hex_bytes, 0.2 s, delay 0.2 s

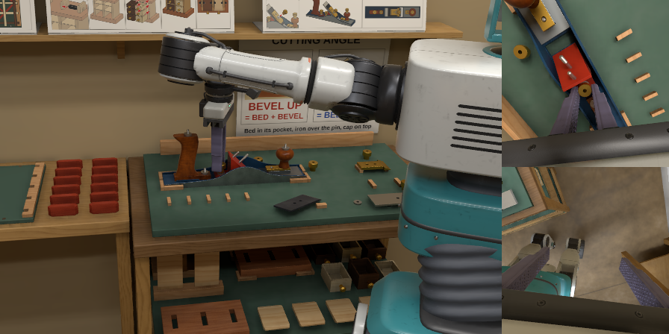R 682 380 1104, 0 100 0, 96 0 -27, 128. L -55 621 1347, 0 100 0, -16 0 -99, 23. Base. Camera 682, 2 42 91, 100 -4 0

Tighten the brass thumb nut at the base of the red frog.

8008008008008008000007FF8287FF80880327FB47800800800
